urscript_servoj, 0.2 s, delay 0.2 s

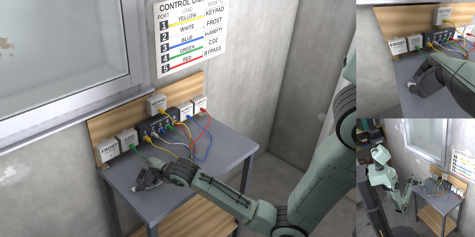R joints -52 4 112 -23 -73 81, 478 423 34, 16 59 -79, 96 -29 -3, 9, tips 19 36 149, 21 76 150, 8 52 89, -13 48 79. Torso joints 537. Base. Camera -260 513 834, 78 -25 -58, -32 -95 -1
servoj([-0.9099, 0.0755, 1.9620, -0.3994, -1.2654, 1.4091])
rq_move(235)
set_thumb([0.019, 0.036, 0.149])
set_index([0.021, 0.076, 0.150])
set_middle([0.008, 0.052, 0.089])
set_ring([-0.013, 0.048, 0.079])
set_torso([0.537])
set_base([0.000, 0.000, 0.0000])

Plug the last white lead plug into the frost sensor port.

servoj([-0.9146, 0.0713, 1.9093, -0.4109, -1.2133, 1.4390])
rq_move(233)
set_index([0.021, 0.076, 0.151])
set_ring([-0.013, 0.048, 0.080])
set_base([0.000, 0.000, 0.0001])
